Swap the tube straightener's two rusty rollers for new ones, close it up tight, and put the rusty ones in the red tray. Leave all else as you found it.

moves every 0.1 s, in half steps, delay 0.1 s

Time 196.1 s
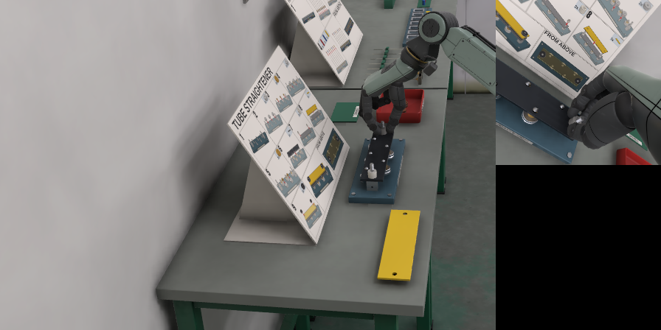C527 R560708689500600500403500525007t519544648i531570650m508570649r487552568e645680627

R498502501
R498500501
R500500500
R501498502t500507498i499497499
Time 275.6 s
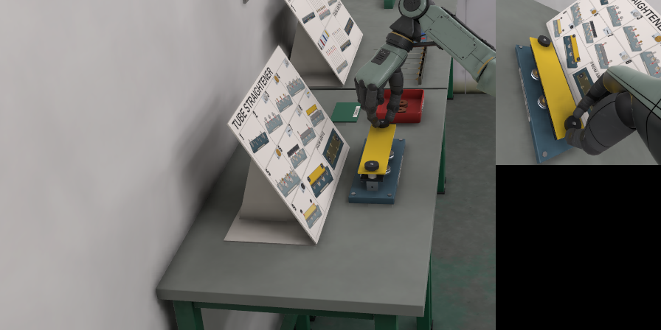C527 R559702689498600499414498449010t519535648i521576650m508552580r487549571e632675645

Rm500501497r500501497
R500502500500504500500
R500502500500520500500
R500500500500532500500m500501499r500502499
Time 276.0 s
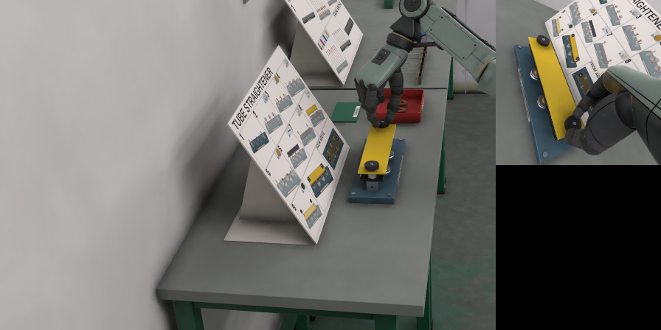C527 R559702689498600499411498455010t519535648i522575650m508553577r487550568e633675644

R500500500500536500500
R500502500500534500500
R501502502500520500500t506518495
hold
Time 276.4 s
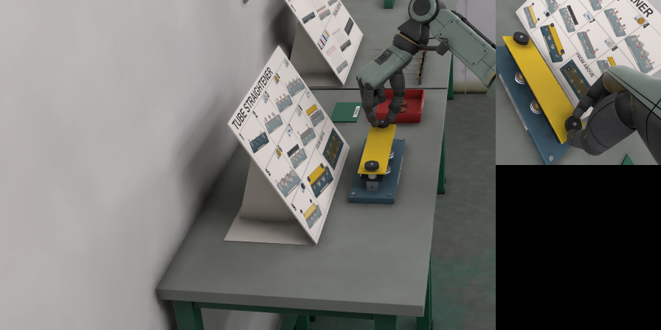C527 R559702689498600499403498475010t516535648i522575650m508554576r487552568e637677639

hold
hold
hold
R500502500500514500500t507518495
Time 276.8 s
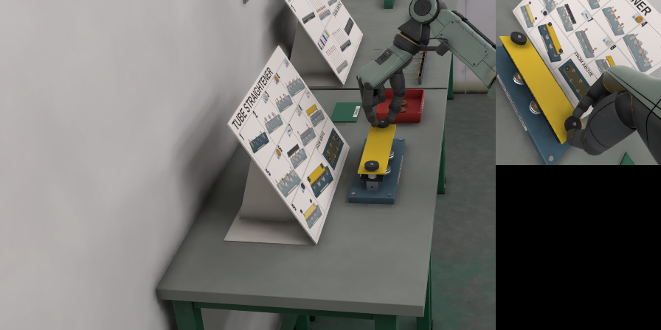C527 R559702689498600499403498475011t517535648i522575650m508554576r487552568e637677639

R500502500500528500500
R500502500500534500500
R500502500500534500500
R500502500500534500500
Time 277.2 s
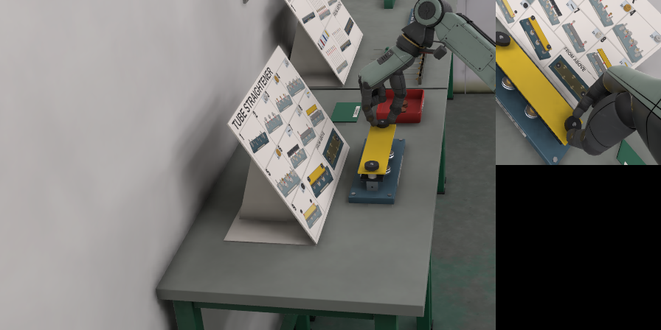C527 R559702689498600500400498498011t517535648i522575650m508554576r487552568e640679634

R501502502500534500500t508518495
R501502502502534499500
R500502500502534499500
R500502500500534500500t510518495
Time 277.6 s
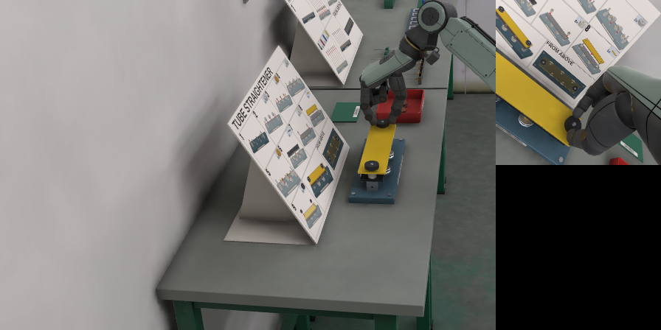C527 R559702689498600500403498523011t517535648i522575650m508554576r487552568e643680629

R501502502500532500500
R501502502500520500500t511516496i500486496
Rt509511498i499491498m500500501r500499501
Rt506505499i499496499m500499503r500498502
